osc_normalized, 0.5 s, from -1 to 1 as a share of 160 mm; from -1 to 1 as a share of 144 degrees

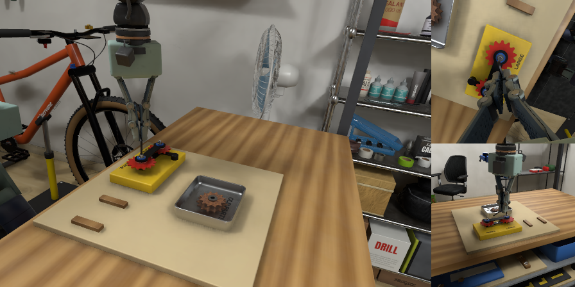R 497 115 115, 6 1 -100, -80 -60 -5, 2. Base. Camera 825 -412 372, -26 88 -41, 94 33 10

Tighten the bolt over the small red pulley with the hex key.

[0.040, 0.385, 0.095, -0.002, 0.004, -0.118, 1.00, 0.000, 0.000, 0.000]
